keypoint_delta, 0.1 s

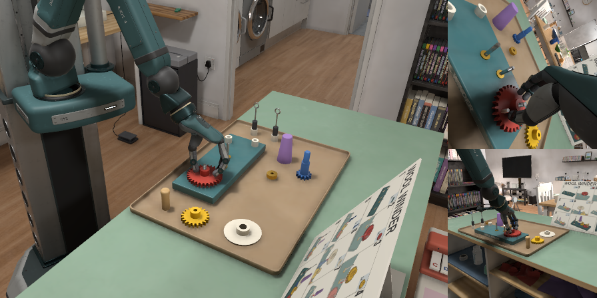R -20 581 866, -3 97 -25, 98 -2 -18, 35, tips 15 21 125, 21 72 126, 4 72 125. Camera 640, 2 52 86, 100 -4 0

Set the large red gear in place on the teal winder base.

R500495498505499500496499502t500500500i500500500m500500500
